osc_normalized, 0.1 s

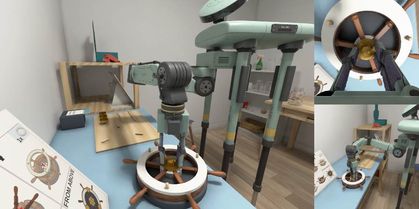R 485 404 870, 0 0 -100, -99 15 0, 37. Base. Camera 577 770 1144, -13 -95 -28, -99 13 0

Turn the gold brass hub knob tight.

[0.000, 0.000, 0.000, -0.001, -0.004, 0.327, 0.37, 0.000, 0.000, 0.000]
